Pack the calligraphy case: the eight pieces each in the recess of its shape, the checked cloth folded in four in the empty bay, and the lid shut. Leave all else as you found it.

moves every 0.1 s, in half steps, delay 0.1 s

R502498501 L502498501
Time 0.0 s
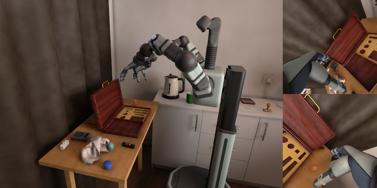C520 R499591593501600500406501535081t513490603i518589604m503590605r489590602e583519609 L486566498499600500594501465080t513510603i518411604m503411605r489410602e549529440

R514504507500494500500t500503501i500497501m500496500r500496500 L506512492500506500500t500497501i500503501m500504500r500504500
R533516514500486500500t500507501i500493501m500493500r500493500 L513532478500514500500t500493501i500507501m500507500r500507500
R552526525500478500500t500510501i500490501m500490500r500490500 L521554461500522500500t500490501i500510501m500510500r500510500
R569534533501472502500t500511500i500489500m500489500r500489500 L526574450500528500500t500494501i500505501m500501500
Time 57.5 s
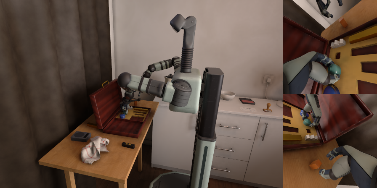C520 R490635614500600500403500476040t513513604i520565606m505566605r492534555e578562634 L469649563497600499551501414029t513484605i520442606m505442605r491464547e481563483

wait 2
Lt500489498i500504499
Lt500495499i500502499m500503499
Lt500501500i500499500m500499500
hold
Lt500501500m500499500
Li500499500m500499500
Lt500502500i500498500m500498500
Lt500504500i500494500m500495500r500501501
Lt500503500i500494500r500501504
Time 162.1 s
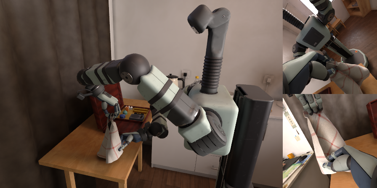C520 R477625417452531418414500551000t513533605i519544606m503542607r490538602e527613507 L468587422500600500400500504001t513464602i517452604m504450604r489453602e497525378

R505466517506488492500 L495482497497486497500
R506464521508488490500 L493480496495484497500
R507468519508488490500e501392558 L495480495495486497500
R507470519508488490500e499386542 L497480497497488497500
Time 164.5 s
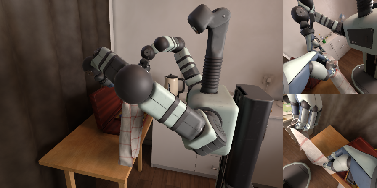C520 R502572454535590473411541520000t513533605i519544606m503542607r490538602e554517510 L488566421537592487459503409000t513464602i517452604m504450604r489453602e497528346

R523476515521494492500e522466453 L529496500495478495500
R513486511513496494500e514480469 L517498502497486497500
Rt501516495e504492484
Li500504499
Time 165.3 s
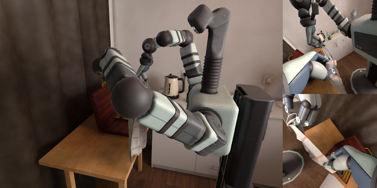C520 R507566458542590489413544522000t514534606i519544606m503542607r490538602e560509499 L495566421543590489475501403001t513464602i518451604m504451604r489453602e497533340

R504500501
L502500499
Rt500515495
hold
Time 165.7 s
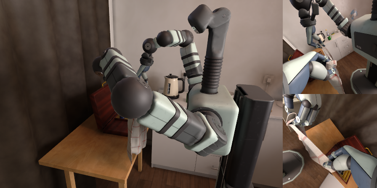C520 R507566458542590489413543522000t514535605i518545606m504543607r490538602e560509500 L495566421543590490475501403001t513464602i518451604m504451604r489453602e497533340

hold
hold
hold
hold
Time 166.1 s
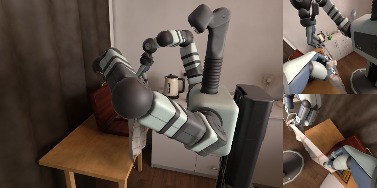C520 R507566458542590489413543522000t514535606i519545606m504543608r490538602e560509500 L495566421543590490475501403001t513464602i518451604m504451604r489453602e497533340

hold
hold
hold
hold
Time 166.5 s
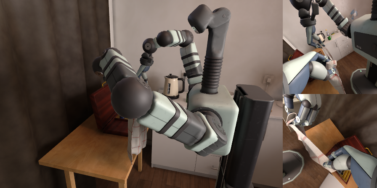C520 R507566458542590489413543522000t514535606i519545606m504543608r490538602e560509500 L495566421543590490475501403001t513464602i518451604m504451604r489453602e497533340

hold
hold
hold
hold
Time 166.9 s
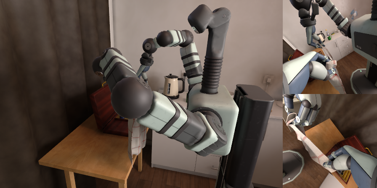C520 R507566458542590489413543522000t514535606i519545606m504543608r490538602e560509500 L495566421543590490475501403001t513464602i518451604m504451604r489453602e497533340

hold
hold
hold
hold
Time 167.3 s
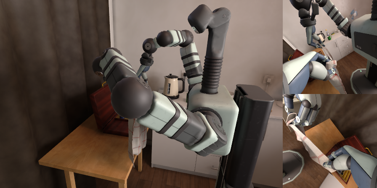C520 R507566458542590489413543522000t514535606i519545606m504543608r490538602e560509500 L495566421543590490475501403001t513464602i518451604m504451604r489453602e497533340

hold
hold
hold
hold
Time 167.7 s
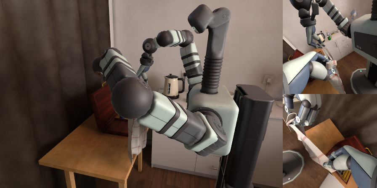C520 R507566458542590489413543522000t514535606i519545606m504543608r490538602e560509500 L495566421543590490475501403001t513464602i518451604m504451604r489453602e497533340

hold
hold
hold
hold
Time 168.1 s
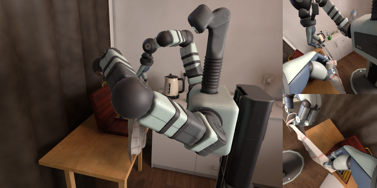C520 R507566458542590489413543522000t514535606i519545606m504543608r490538602e560509500 L495566421543590490475501403001t513464602i518451604m504451604r489453602e497533340

hold
hold
hold
hold
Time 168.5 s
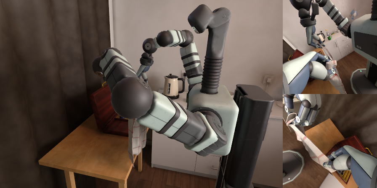C520 R507566458542590489413543522000t514535606i519545606m504543608r490538602e560509500 L495566421543590490475501403001t513464602i518451604m504451604r489453602e497533340

R502502501 L504504501
R502524506499500498500 L503524505499500498500
R499550513498500494500 L501548512499500496500
R493572521498500492500 L493572519498500492500
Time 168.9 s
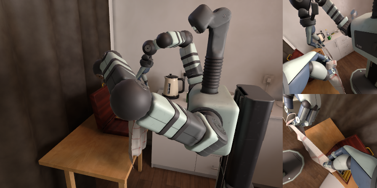C520 R507570458543590489413545522000t514535606i519545606m504543608r490538602e559509501 L495569421544589489475501403001t513464602i518451604m504451604r489453602e496534340

R484586525498500492500 L485588523498500492500
R469588525501502504500 L473590524501500504500
R456582522505500517500 L460582521505500517500
R447570518507500525500 L449570518507500525500
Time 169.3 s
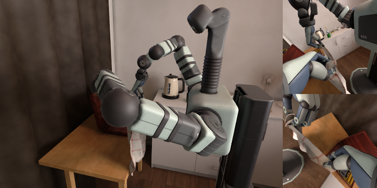C520 R502588463544589489414545523000t514535606i519545606m504543608r490538602e552516507 L490588427544589489475500403001t513464602i518451604m504451604r489453602e490540343

R438562517506500529500e459530509 L438562517508500529500
R431560519508500531500e454532506 L432562516506500531500
R427562522508500531500 L431562519506500531500
R427562520508500531500 L431562519508500529500
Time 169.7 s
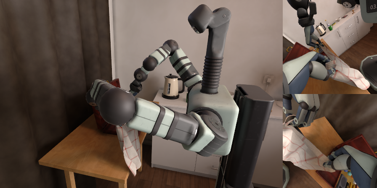C520 R487603468525597494406525524000t514535606i519545606m504543608r490538602e543522509 L475602431524597494474500403001t513464602i518451604m504451604r489453602e487542349

R431560519508500531500 L434562516508498529500e481532522
R432558518508500531500 L436560515508498529500e482532519
R432558518508500531500 L436558515508500529500e483528523
R434556518507500527500 L438556517507500527500e484530525
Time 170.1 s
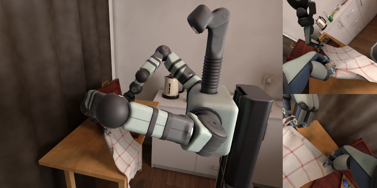C520 R471617472503600499403503525000t513535606i518545606m504543608r490538602e533529508 L459616435503600499475500403001t513464602i518451604m504451604r489453602e484547354

R436556517507500525500 L440556516506500523500
R437554519507500525500 L442556516506500523500
R438554517506500523500 L442554516506500523500
R438554517506500523500 L443554513506500523500
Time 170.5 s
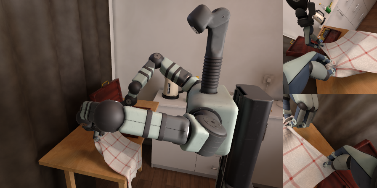C520 R457630476486599504404485525000t513535606i518545606m504543608r490538602e524540507 L445629439485599504475500403001t513464602i518451604m504451604r489453602e481554359

R438554517507500525500 L443552513506500521500
R440550516506500523500 L443550513506498521500
R443544518506500521500 L446546515506498521500
R448536514505500517500 L452538513505500517500
